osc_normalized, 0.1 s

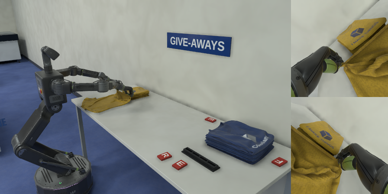R 702 -120 60, 29 4 -96, 95 13 29, 0, tips 15 53 119, 22 57 126, 4 54 124, -13 50 122, -28 52 109. L 703 147 58, 24 -6 -97, -95 18 -24, 0, tips 16 -53 119, 22 -56 126, 3 -54 125, -13 -49 121, -28 -51 109. Base. Camera -382 -2034 828, 52 78 -34, 83 -56 -3

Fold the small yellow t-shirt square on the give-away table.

[0.012, 0.002, -0.046, 0.000, 0.000, 0.000, 1.00, 0.000, 0.000, 0.000, 0.000, 0.000, 0.000, 0.000, 0.000, 0.000, 0.000, 0.000, 0.000, 0.000, 0.000, 0.000, 0.016, 0.001, -0.039, -0.003, 0.004, -0.006, 1.00, 0.000, 0.000, 0.000, 0.000, 0.000, 0.000, 0.000, 0.000, 0.000, 0.000, 0.000, 0.000, 0.000, 0.000, 0.000, 0.000, 0.000, 0.000]
